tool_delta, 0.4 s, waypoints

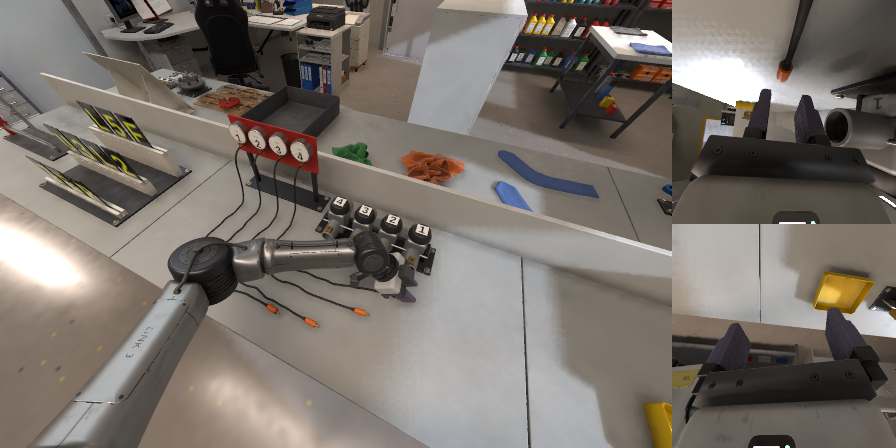R 526 269 66, 0 100 0, 99 0 -11, 94. L 183 555 219, 64 74 -21, 31 0 95, 32. Head 7 52. Camera 1408, 0 79 62, 100 0 0

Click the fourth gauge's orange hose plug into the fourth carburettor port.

R500500500 L520495523501501501500
